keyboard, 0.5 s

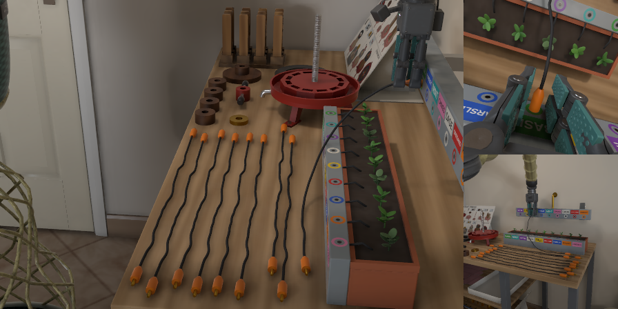R 340 417 1179, -2 100 0, 11 1 99, 26. Base. Camera 642, 0 45 89, 100 0 0

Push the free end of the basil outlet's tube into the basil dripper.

> a52 r43 s62 e19 z7
